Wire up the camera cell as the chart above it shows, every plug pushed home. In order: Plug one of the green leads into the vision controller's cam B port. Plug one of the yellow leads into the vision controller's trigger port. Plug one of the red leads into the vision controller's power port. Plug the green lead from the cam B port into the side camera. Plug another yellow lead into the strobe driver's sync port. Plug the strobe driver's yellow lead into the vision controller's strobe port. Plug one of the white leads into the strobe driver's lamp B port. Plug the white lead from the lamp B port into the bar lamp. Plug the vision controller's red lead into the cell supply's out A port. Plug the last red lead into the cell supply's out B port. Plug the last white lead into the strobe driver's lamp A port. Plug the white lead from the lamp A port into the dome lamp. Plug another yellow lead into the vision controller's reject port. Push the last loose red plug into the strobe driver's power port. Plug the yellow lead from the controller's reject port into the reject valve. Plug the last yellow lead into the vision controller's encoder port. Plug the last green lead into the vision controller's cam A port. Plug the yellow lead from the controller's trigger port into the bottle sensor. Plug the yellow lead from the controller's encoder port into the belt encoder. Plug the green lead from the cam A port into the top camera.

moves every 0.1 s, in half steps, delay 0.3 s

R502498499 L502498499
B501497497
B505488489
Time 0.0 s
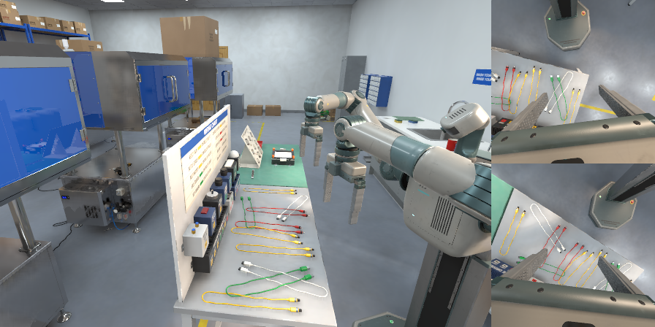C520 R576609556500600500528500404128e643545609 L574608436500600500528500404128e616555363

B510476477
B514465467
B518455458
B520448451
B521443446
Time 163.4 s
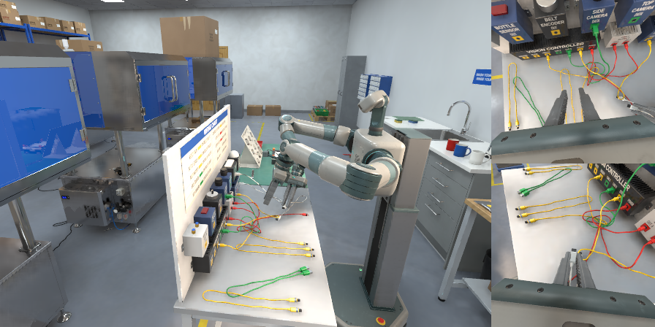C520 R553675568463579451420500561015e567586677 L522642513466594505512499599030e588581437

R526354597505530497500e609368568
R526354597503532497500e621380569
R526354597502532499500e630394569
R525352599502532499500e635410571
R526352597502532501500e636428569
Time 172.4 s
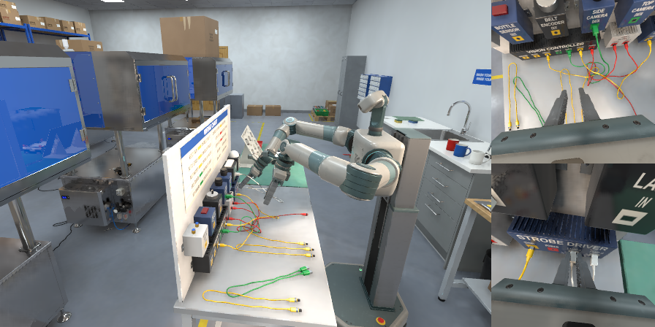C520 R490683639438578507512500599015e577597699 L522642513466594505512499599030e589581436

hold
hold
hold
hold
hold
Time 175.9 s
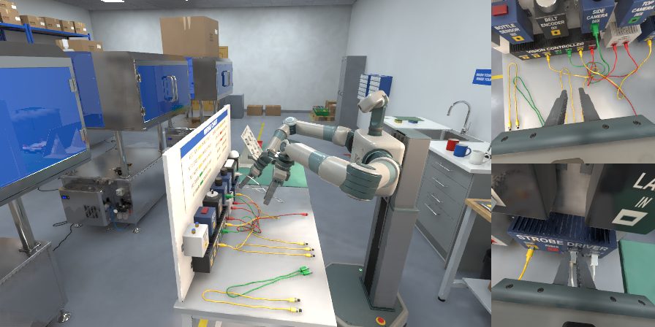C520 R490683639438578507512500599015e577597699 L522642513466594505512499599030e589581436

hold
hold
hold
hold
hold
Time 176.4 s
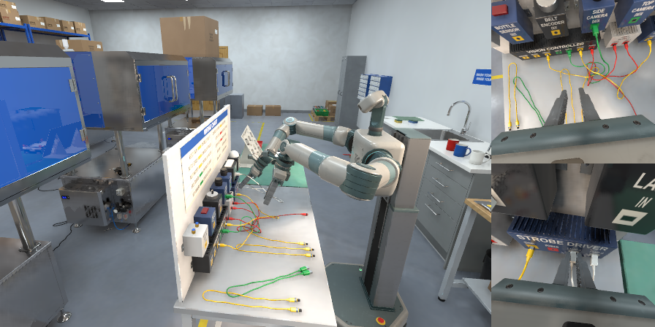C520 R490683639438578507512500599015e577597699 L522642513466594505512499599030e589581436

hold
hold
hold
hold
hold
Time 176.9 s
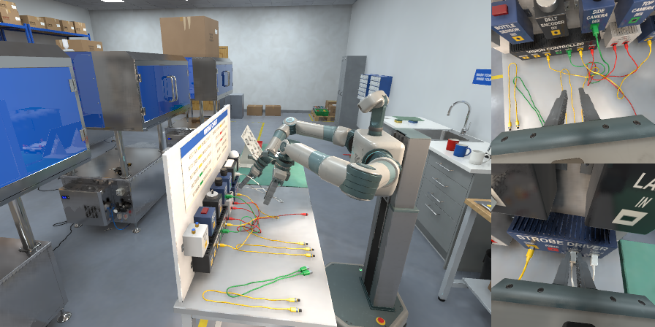C520 R490683639438578507512500599015e577597699 L522642513466594505512499599030e589581436

hold
hold
hold
hold
hold
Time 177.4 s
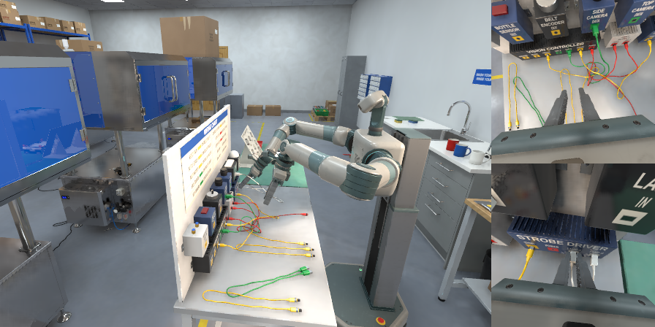C520 R490683639438578507512500599015e577597699 L522642513466594505512499599030e589581436

hold
hold
hold
hold
hold
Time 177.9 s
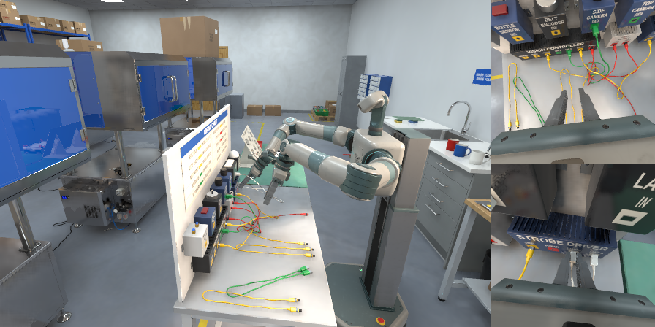C520 R490683639438578507512500599015e577597699 L522642513466594505512499599030e589581436

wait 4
R513496500
R517496499e499494498
R523496499
R530496498
R534496498
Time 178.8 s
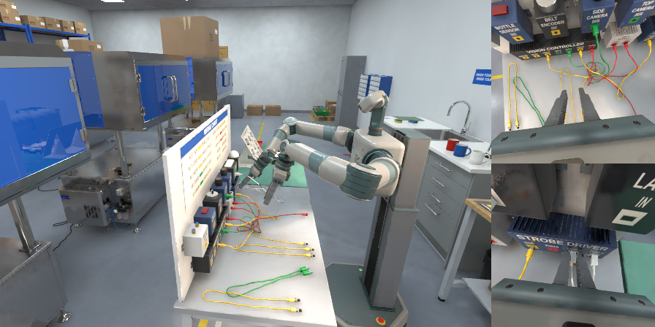C520 R490683639438578507512500599015e577597699 L522642513466594505512499599030e589581436

R534496498
R532500499
R532500497
R525500499
hold
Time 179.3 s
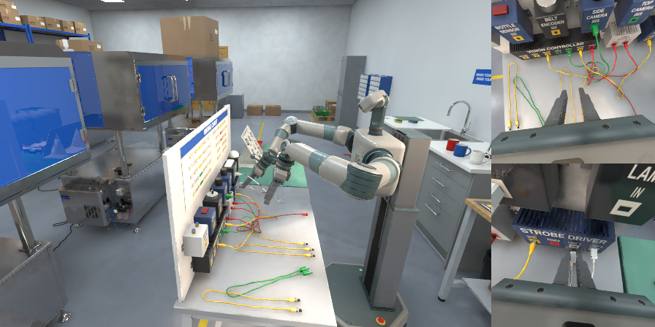C520 R495683638439579507512500599015e578596700 L523641513466594505512499599030e589581436

hold
R504498499
hold
hold
hold
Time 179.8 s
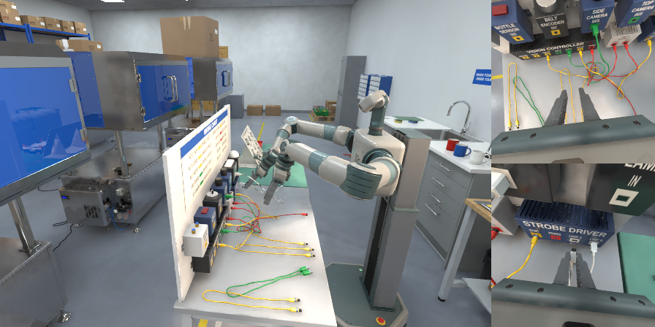C520 R499683638439579507512500599015e579596701 L522641513466594505512499599030e588581436

hold
R502498501
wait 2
R509486505
R521470508501500498500e510474509
R539438516499500496500e524452524
R557410525e539434537
R574386532498500493500e555422547
R585370537498500491500e568416553
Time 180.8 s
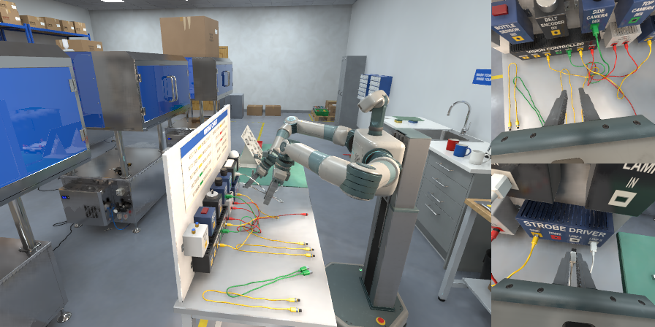C520 R500683638439579507512500599015e579595702 L522642513466594505512499599030e588581436

R586360542500500487500e577410552
R583356545500500485500e583412551
R575354549499500483500e585414544
R568350553497500480500e586420540
R560348559498500479500e584428535
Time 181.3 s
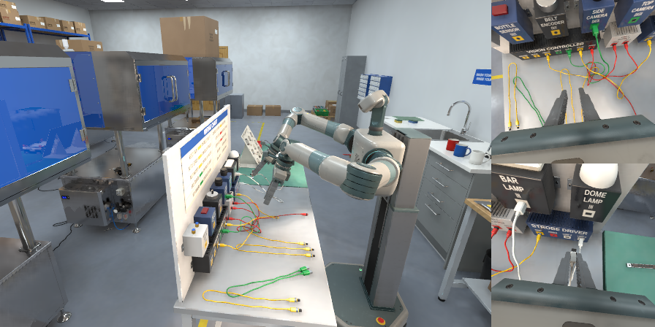C520 R513660644442581507512501599015e590580712 L522641513466594505512499599030e588581436

R555346562498500479500e578438527
R550344563497500476500e569444520
R550344563497500476500e561448512
R550344565497500476500e551450505
R550344565497500476500e542452498
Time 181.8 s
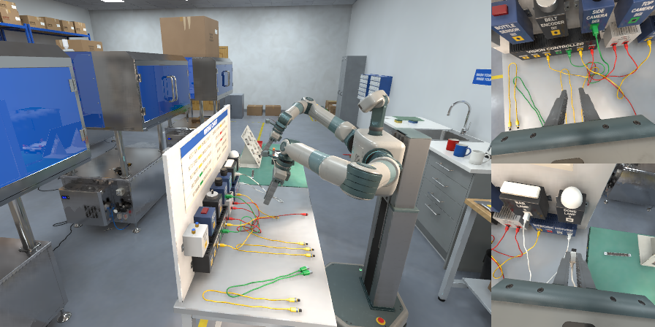C520 R526631655453588506512500599015e608564720 L522641513466594505512499599030e588581436

R552346563497500476500e534452491
R558352559499500477500
R572376544499500481500
R588406528499500483500
R599440512
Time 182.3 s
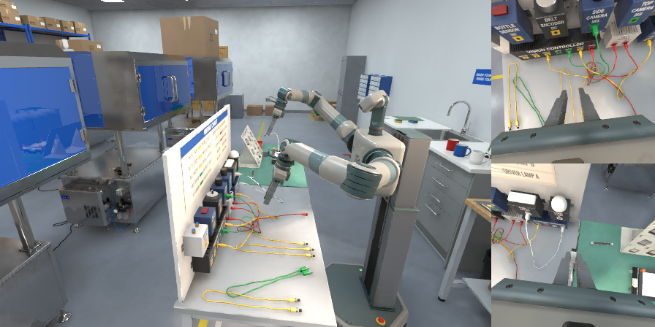C520 R535601668467594503512501599015e619555722 L522641513466594505512499599030e588581437

R601466503498500491500
R602484494500500494500e547498518
R598492491500500494500e547498518
R597494489500500494500
R597496489
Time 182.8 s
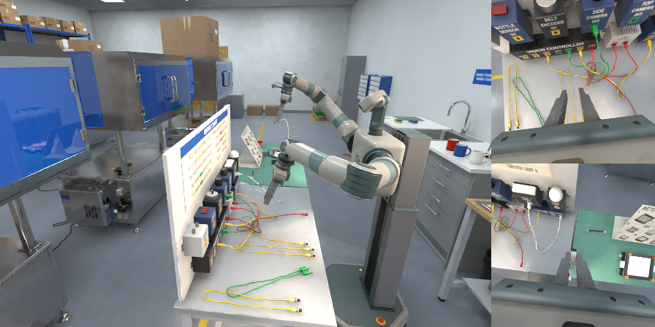C520 R552583673476597502512500599015e628550723 L522641513466594505512499599030e588581437

R598496487500500494500
R597496489
R597496489500500494500
R598496487e544504513
R598496487497500495500e544504513
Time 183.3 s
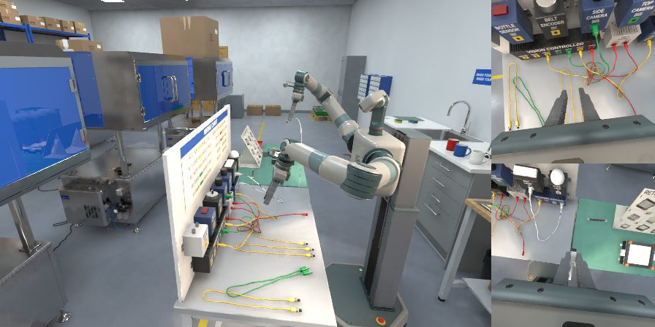C520 R569582672479598502512500599015e637551727 L522641513466594505512499599030e588581437

R598496487499500496500e545502511
R597496489500500494500
R595496488500500494500
R582496491
R567496493
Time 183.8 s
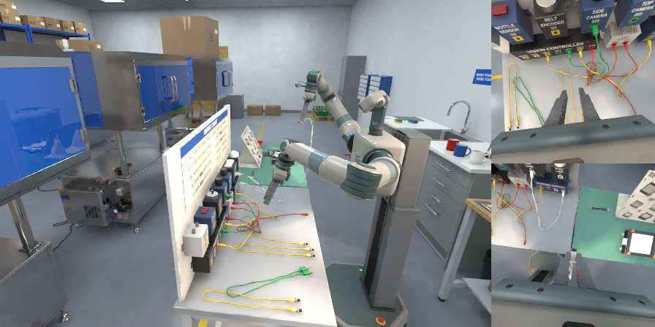C520 R590582669481598502512500599015e647552730 L522641513466594505512499599030e588581437

R543498494
R524498497499500498500
hold
hold
hold
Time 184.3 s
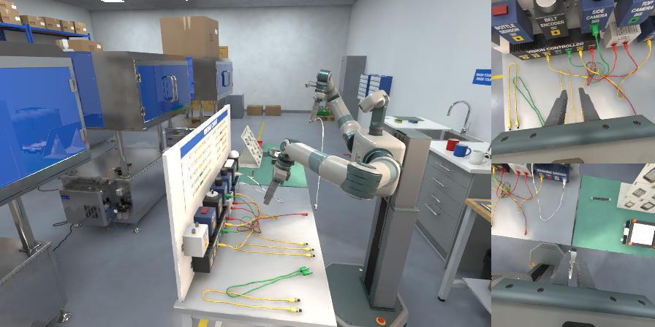C520 R605581667484599502512500599015e653553732 L522641513466594505512499599030e588581437

hold
hold
hold
hold
hold
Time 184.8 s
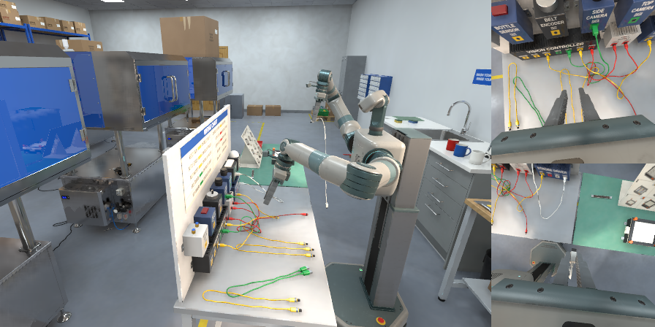C520 R606582667485599501512500599015e653553732 L522641513466594505512499599030e588581437

hold
hold
hold
hold
hold
